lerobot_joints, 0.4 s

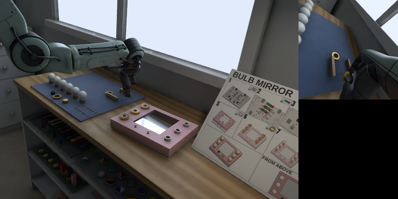R joints 11 21 71 33 -72 -71, 674 2 49, 10 -4 -99, 60 80 3, 16, tips 22 33 129, 23 81 130, 8 54 76, -14 51 68. Torso joints 691. Base. Camera -21 -716 498, 69 58 -43, 67 -74 9
{"j1.pos": 10.8, "j2.pos": 20.9, "j3.pos": 71.5, "j4.pos": 33.4, "j5.pos": -71.6, "j6.pos": -71.0, "grip.pos": 14, "thumb_x.pos": 22.4, "thumb_y.pos": 32.5, "thumb_z.pos": 128.7, "index_x.pos": 22.9, "index_y.pos": 81.0, "index_z.pos": 130.0, "middle_x.pos": 8.0, "middle_y.pos": 53.9, "middle_z.pos": 76.1, "ring_x.pos": -13.6, "ring_y.pos": 50.7, "ring_z.pos": 68.2, "t1.pos": 690.7, "forward.pos": 0.0, "left.pos": 0.0, "turn_left.pos": 0.0}

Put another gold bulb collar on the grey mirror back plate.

{"j1.pos": 15.2, "j2.pos": 18.8, "j3.pos": 77.7, "j4.pos": 28.1, "j5.pos": -69.9, "j6.pos": -56.9, "grip.pos": 0, "thumb_x.pos": 22.6, "thumb_y.pos": 38.6, "thumb_z.pos": 126.7, "index_x.pos": 23.9, "index_y.pos": 73.5, "index_z.pos": 127.5, "middle_x.pos": 8.0, "middle_y.pos": 53.5, "middle_z.pos": 76.3, "ring_x.pos": -13.6, "ring_y.pos": 51.4, "ring_z.pos": 67.5, "t1.pos": 690.7, "forward.pos": 0.0, "left.pos": 0.0, "turn_left.pos": 0.0}
